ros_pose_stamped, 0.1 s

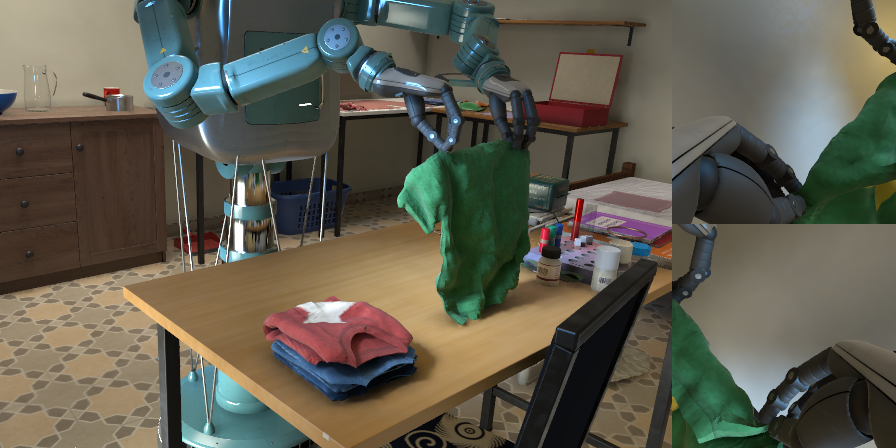R 634 -79 292, 37 14 -92, 86 32 39, 0, tips 14 48 121, 26 52 124, 4 56 124. L 640 112 282, 37 -13 -92, -86 32 -39, 0, tips 18 -43 122, 22 -57 125, 5 -55 123. Base. Camera 1246 -840 440, -71 64 -28, 66 75 4
right_pose: {position: {x: 0.6338, y: -0.0790, z: 0.2923}, orientation: {x: 0.560, y: 0.804, z: 0.165, w: 0.114}}
right_gripper: {position: 0.0000}
right_thumb: {thumb_x: 0.0141, thumb_y: 0.0483, thumb_z: 0.1213}
right_index: {index_x: 0.0264, index_y: 0.0515, index_z: 0.1237}
right_middle: {middle_x: 0.0037, middle_y: 0.0557, middle_z: 0.1238}
left_pose: {position: {x: 0.6397, y: 0.1123, z: 0.2819}, orientation: {x: -0.562, y: 0.803, z: -0.163, w: 0.115}}
left_gripper: {position: 0.0000}
left_thumb: {thumb_x: 0.0177, thumb_y: -0.0435, thumb_z: 0.1221}
left_index: {index_x: 0.0224, index_y: -0.0574, index_z: 0.1252}
left_middle: {middle_x: 0.0046, middle_y: -0.0553, middle_z: 0.1231}
base: {forward: 0.0000, left: 0.0000, turn_left: 0.000}

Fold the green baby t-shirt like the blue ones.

right_pose: {position: {x: 0.6192, y: -0.0790, z: 0.2680}, orientation: {x: 0.563, y: 0.804, z: 0.156, w: 0.108}}
right_thumb: {thumb_x: 0.0187, thumb_y: 0.0684, thumb_z: 0.1100}
right_index: {index_x: 0.0198, index_y: 0.0383, index_z: 0.1171}
right_middle: {middle_x: 0.0043, middle_y: 0.0483, middle_z: 0.1203}
left_pose: {position: {x: 0.6248, y: 0.1132, z: 0.2588}, orientation: {x: -0.563, y: 0.804, z: -0.157, w: 0.110}}
left_thumb: {thumb_x: 0.0191, thumb_y: -0.0672, thumb_z: 0.1100}
left_index: {index_x: 0.0200, index_y: -0.0373, index_z: 0.1160}
left_middle: {middle_x: 0.0048, middle_y: -0.0499, middle_z: 0.1203}
